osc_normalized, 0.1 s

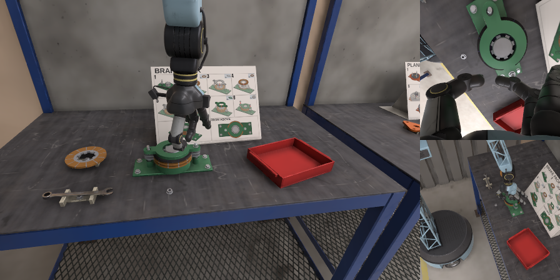R 571 -370 114, 1 1 -100, 85 -52 0, 20, tips 0 -23 157, 30 123 158, 0 21 160, -30 120 161. Base. Camera -1 -283 447, 84 -24 -49, -25 -97 4

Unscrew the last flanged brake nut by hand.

[0.070, -0.059, -0.006, 0.001, 0.001, -0.104, 0.73, 0.000, 0.000, 0.000, 0.000, 0.000, 0.000, 0.000, 0.000, 0.000, 0.000, 0.000, 0.000, 0.000, 0.000, 0.000]
